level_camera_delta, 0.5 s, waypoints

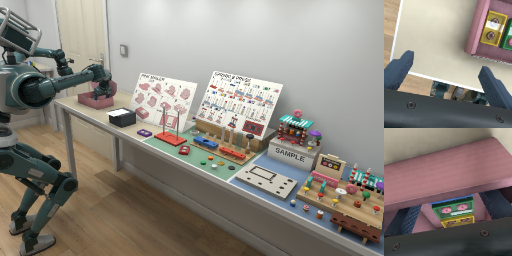R -605 568 1725, -30 93 21, -58 0 -81, 83. L -828 465 1780, 15 96 22, 82 0 -57, 96. Base. Camera 600, 3 39 92, 100 -7 0

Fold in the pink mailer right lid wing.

R539424479513491494471 L501501498 B500500500
